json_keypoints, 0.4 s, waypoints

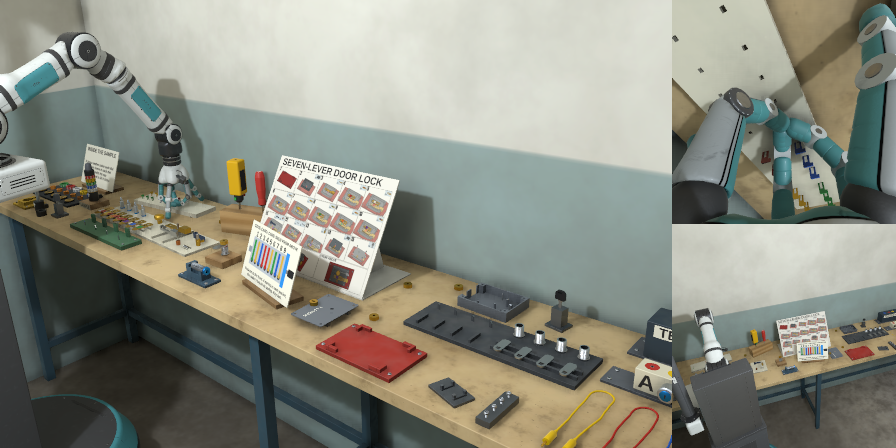R 657 -47 15, 0 0 -100, -16 99 0, 0, tips 0 -5 132, 94 -31 143, 6 6 132, -6 5 132, -95 -31 143. Base. Camera -876 -1740 750, 77 53 -35, 55 -83 -5
{"arm": {"points": [656.8, -47.3, 135.1, 658.3, -57.1, 15.1, 655.2, -37.4, 15.1], "thumb": [0.0, -5.4, 131.7], "index": [94.0, -30.6, 143.3], "middle": [5.7, 5.9, 132.0], "ring": [-5.7, 4.6, 132.4], "little": [-94.9, -31.1, 143.2]}, "base": [0.0, 0.0, 0.000]}

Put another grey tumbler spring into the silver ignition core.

{"arm": {"points": [652.7, -50.1, 155.1, 654.2, -59.8, 35.1, 650.9, -40.1, 35.1], "thumb": [0.0, 6.6, 121.2], "index": [91.7, -30.4, 144.4], "middle": [-3.3, -4.1, 121.0], "ring": [4.3, -5.4, 120.3], "little": [-99.4, -32.7, 139.6]}, "base": [0.4, 0.2, 0.000]}
